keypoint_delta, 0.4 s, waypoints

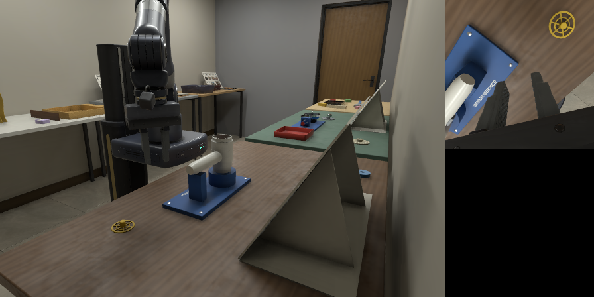R -150 195 593, 1 100 0, -90 1 -43, 30. Base. Camera 1183, 0 28 96, 100 0 0

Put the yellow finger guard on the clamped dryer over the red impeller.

R435591432498501497496500501 B500500500
